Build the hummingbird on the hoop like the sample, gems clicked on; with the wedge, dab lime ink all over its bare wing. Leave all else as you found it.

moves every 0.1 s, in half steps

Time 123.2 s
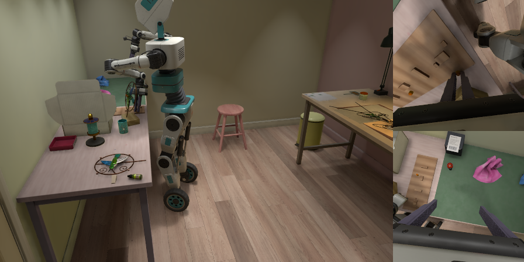C525 R354628827467594492476500597128e429583884 L378693742487591460595499468013e354601710

L500454500
L496420498502500502500
L488394496504500502500
L466386493512504506500
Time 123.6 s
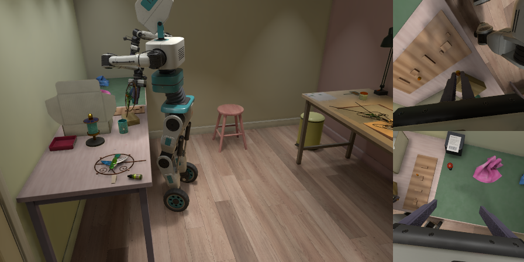C525 R354628827467594492476500597128e429583884 L376675742485592463595502467013e351592706

L440392495520508512500e493414432
L412408503524508516500
L390426508524508518500
L378440510522508520500
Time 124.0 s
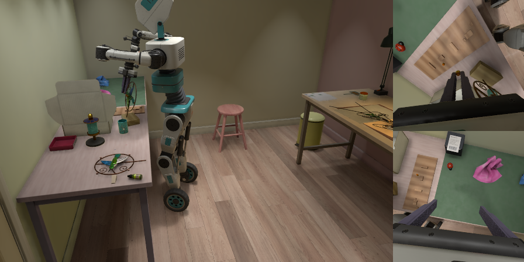C525 R354628827467594492476500597128e429583884 L356656743472594481591520464013e351576688

L374444510520508522500
L374444502520508524500
L376444492520508524500e519480428
L380442478518508526500e523482422
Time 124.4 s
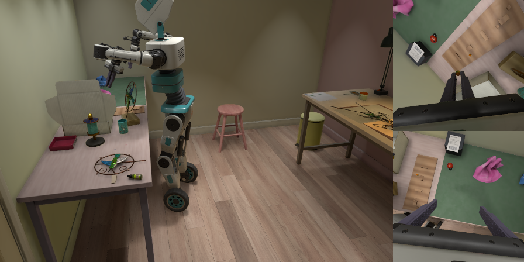C525 R354628827467594492476500597128e429583884 L328643743456590497584540463013e354571673

L385438464518508530500e529490416
L393434450516506530500
L401432441514506530500
L409430431510504530500
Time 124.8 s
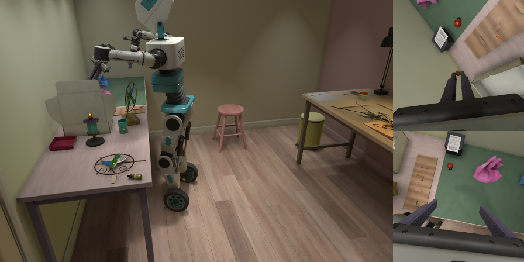C525 R354628827467594492476500597128e429583884 L305629731437577509571561464013e361570654

L419428421508502528500
L433428409504498524500
L446430399498496520500e555498437
L460434391494494516500
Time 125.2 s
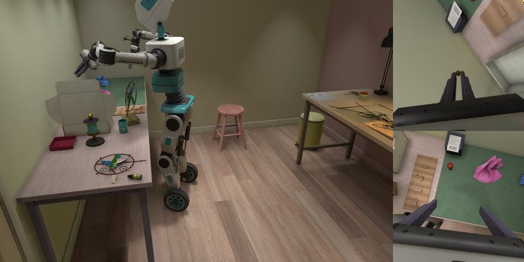C525 R354628827467594492476500597128e429583884 L291613711425566510559573466013e372571638

L472438386492490512500
L484442380488486506500
L494448376486484502500
L504454374486484500500
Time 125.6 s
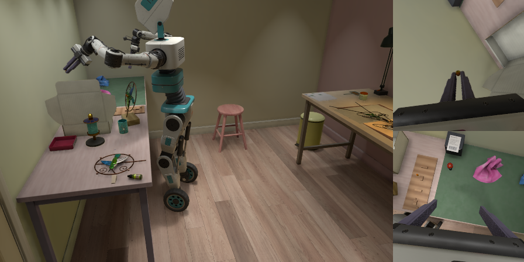C525 R354628827467594492476500597128e429583884 L288601684422563497560572465013e383573628

L512462370486484500500e551508467
L518470368486484498500e552508469
L524478368484484498500
L532492368484482496500
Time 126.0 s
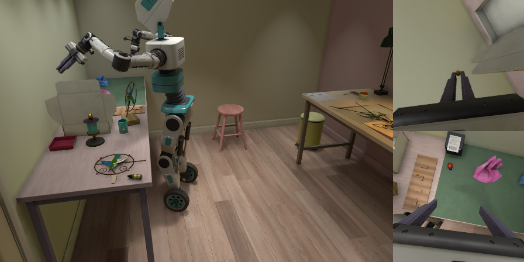C525 R354628827467594492476500597128e429583884 L293595655424562481565568465013e395576621

L540502371484482496500
L546512373486482494500
L552520377486484494500
L558532381486484494500
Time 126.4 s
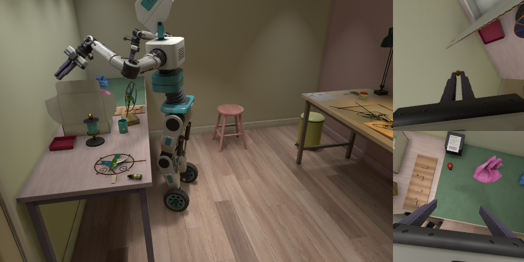C525 R354628827467594492476500597128e429583884 L303598627430563465572561466013e407584615

L562540387486482494500
L568546391488482492500
L572548397490482490500e566544495
L577552401492482488500e560548501
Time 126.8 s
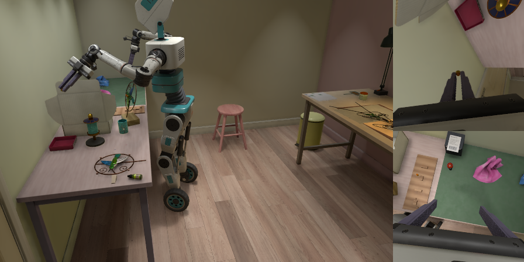C525 R354628827467594492476500597128e429583884 L318608603440563451579554472013e422594613

L581556407494482486500e558542505
L585560413496480484500
L591562417496478482500
L595564423500478480500
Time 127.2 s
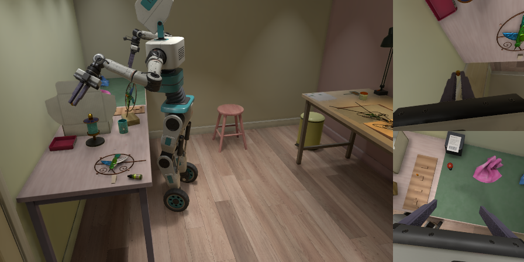C525 R354628827467594492476500597128e429583884 L337622584456568442589542483013e435602614

L599566429504480476500e544520511
L603568438506480476500e542516511
L605570446508478476500e540510511
L607570452510478476500e540510513
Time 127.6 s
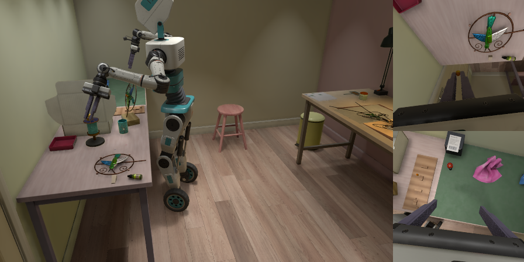C525 R354628827467594492476500597128e429583884 L360637571479578441597526499013e446605617

L605574454512482476500e536508513
L597586459516484476500e530506510
L585598467520484478500e512502504
L562608477520486480500e498502500
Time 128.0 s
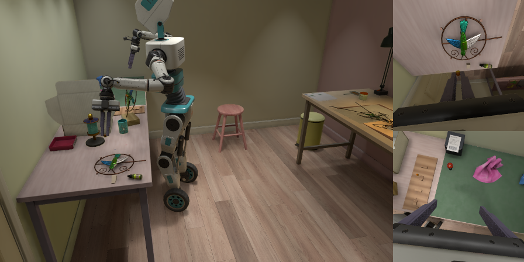C525 R354628827467594492476500597128e429583884 L380657562500587450599508514013e451606619

L540616487518490484500e486508498
L520618494514494490500e482510498
L508612500508498494500e482512498
L502586502e488512500
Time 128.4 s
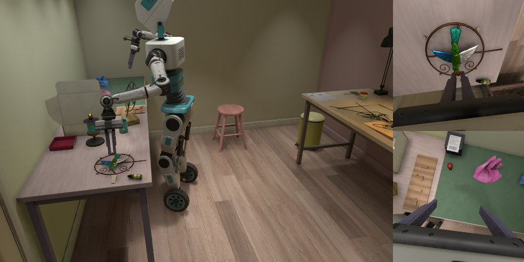C525 R354628827467594492476500597128e429583884 L384682561509590458598499518013e447608618

L500556502e492508500
L498528500e498506502
hold
hold
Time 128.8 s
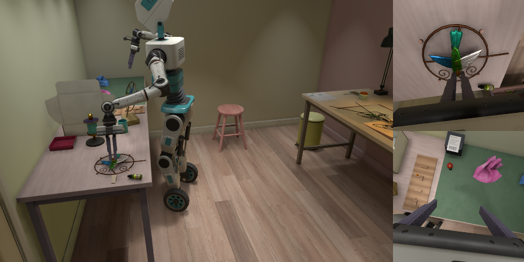C525 R354628827467594492476500597128e429583884 L384688561508590458598500518013e446610618

hold
L500506502
L500514502
L500518500
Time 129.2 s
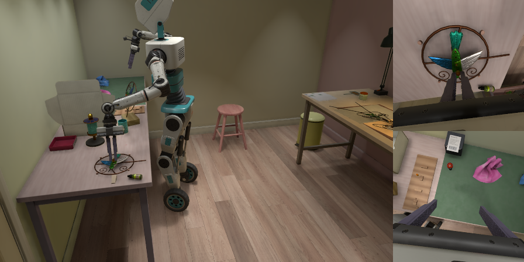C525 R354628827467594492476500597128e429583884 L384690561508590458598499518013e446610618

L500520500
L500522500
L502522500
L502522500
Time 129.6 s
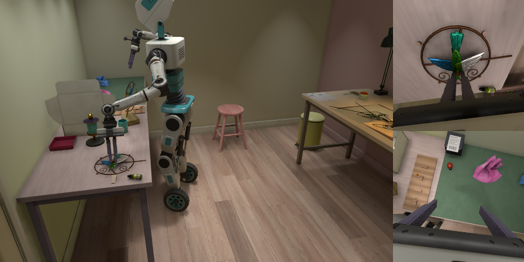C525 R355628828466594492476500597128e429583884 L384691561508590457598500518013e445610618

hold
L504514500
L504504500
L502496500
